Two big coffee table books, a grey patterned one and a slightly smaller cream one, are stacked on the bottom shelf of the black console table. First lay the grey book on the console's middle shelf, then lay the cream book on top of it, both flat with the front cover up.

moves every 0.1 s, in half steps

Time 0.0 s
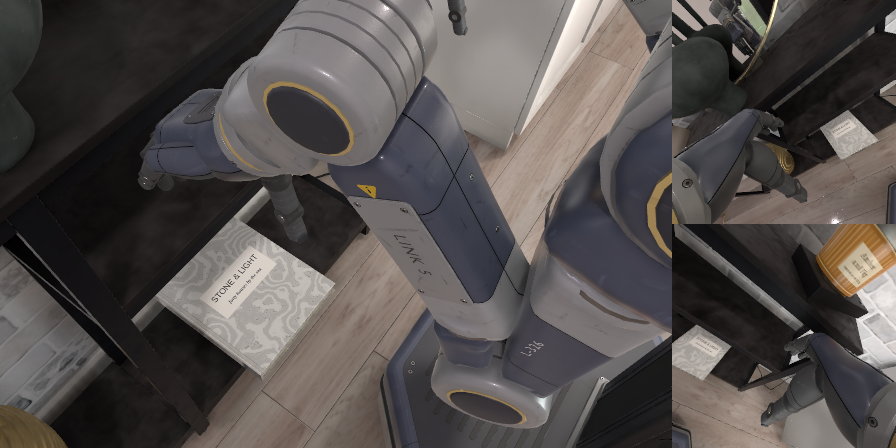C557 R526611399500600500419500559096t515488623i521606624m504606625r487607622l472604602e603611366 L480595316500600500581500441096t515512623i521394624m504394625r487393622l472396602e533610286

R501500499t500501500i500499500m500499500r500499500 L501500499t500499500i500501500m500501500r500501500
R507504493497502503500t500505501i500495501m500495500r500495500l500497502 L500504500503498497500t500496501i500505501m500505500r500505500l500503502
R515510484490506506500i500494501m500494500r500494500l500496502 L500514500509492492500t500495501i500506501m500506500r500506500l500504502
R521520473480512510500t500512501i500488501m500488500r500488500l500491504 L500528500516484485500t500488501i500512501m500512500r500512500l500509504
R523534463469518514500t500514500i500487500m500488500r500488500l501492504 L499544501524478476500t500486500i500513500m500512500r500512500l501508504
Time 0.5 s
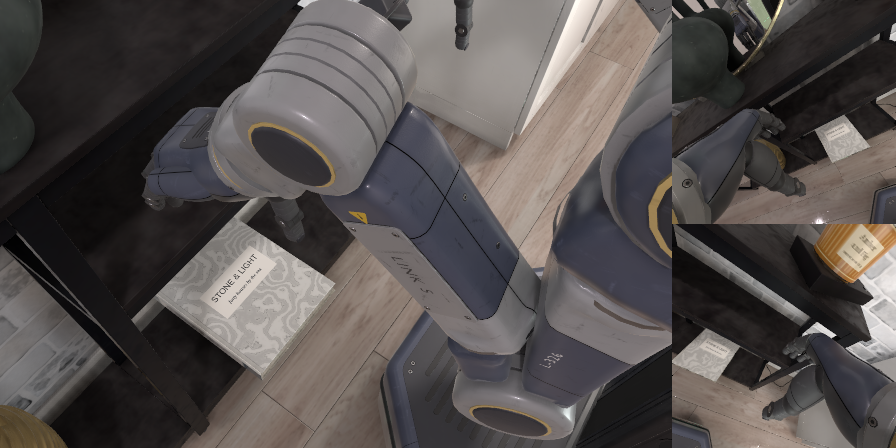C557 R529615394494599489423503564084t515497625i521595626m504597625r488597622l472598606e609610362 L480599316508599509585498448084t515503625i521405626m504403625r488403622l472402606e537611284

R518544466462522518500t500512500i500489500m500488500r500488500l500496502 L496554501530472471500t500488500i500511500m500512500r500512500l500504502
R506548473458524519500t500511500i500489500m500488500r500488500l501491503 L496560501530468468500t500489500i500511500m500512500r500512500l501509503
R494550478456526517500i500496500m500497500r500492500l500490502 L497562503530468465500i500504500m500503500r500508500l500510502
R490552482455528516500t501519499i500490500m500495500r500495500l500492501 L496562504530468465500t501480499i500510500m500505500r500505500l500508501
R488552484455528513500t500502500i500499500m500499500 L497562503528466465500t500498500i500501500m500501500r500502500
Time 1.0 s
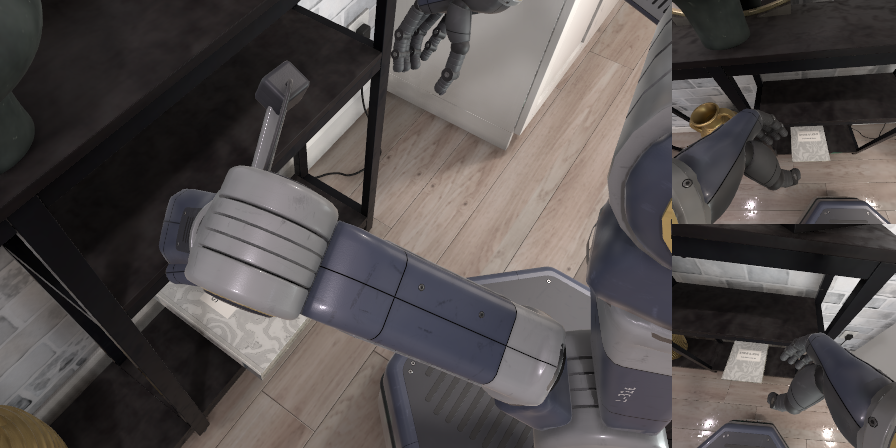C557 R528628386473585455439521576051t516517624i521581626m504585625r488583622l473584610e620607351 L480616318531585542594480472051t516483624i521419626m504415625r488417622l473416610e550610277

R485550484455526510500t501514498i500492499m500493499 L499562501526466463500t501486498i500508499m500507499
R485550484454526509500t499493500i500502500m500498500 L499562501526466463500t499507500i500498500m500502500
R484552485456528507500 L498564504523466463500
R484552485456528504500 L498564504522466462500
R483552483456528504500 L500564503522466462500
